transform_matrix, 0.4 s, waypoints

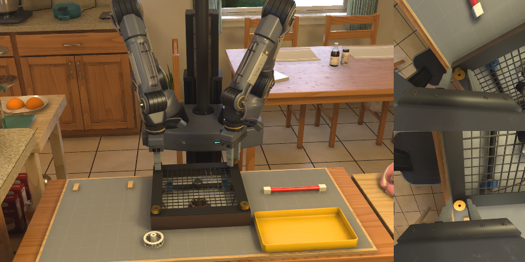R 366 -156 830, 0 0 -100, 100 7 0, 35. L 350 100 831, 0 0 -100, 85 -52 0, 35. Base. Camera 1688 1 1592, -90 -2 -44, -1 100 -2
right matrix: -0.072 0.997 -0.003 0.366 0.997 0.072 -0.002 -0.156 -0.001 -0.004 -1.000 0.830; gripper: 0.035
left matrix: 0.519 0.855 0.002 0.350 0.855 -0.519 0.001 0.100 0.002 0.001 -1.000 0.831; gripper: 0.035
base: 0.000 0.000 0.000

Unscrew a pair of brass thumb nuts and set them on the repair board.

right matrix: 0.597 0.802 0.002 0.366 0.802 -0.597 -0.001 -0.155 0.001 0.002 -1.000 0.831; gripper: 0.000
left matrix: 0.953 0.302 0.001 0.350 0.302 -0.953 0.000 0.101 0.001 0.000 -1.000 0.831; gripper: 0.000
